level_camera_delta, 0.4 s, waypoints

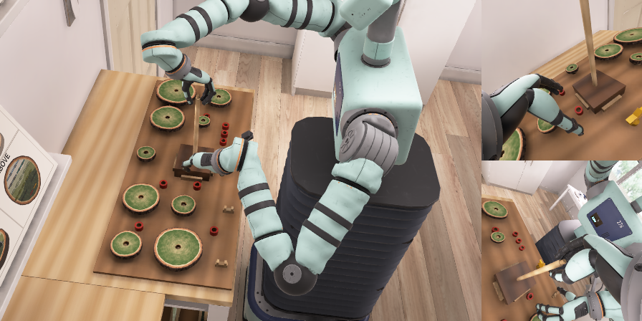R -28 823 993, 1 100 -2, 95 0 31, 20, tips 12 23 104, 20 56 105, 5 56 106. L 5 972 891, 6 93 37, 98 0 -18, 76, tips 12 5 105, 18 -84 106, 4 -83 106. Base. Camera 1083, 7 72 69, 99 -10 0

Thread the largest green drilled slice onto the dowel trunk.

R501500502502403502501t500500500i500501499m500500500 L500500500500500500501t500500500i500500500m500500500
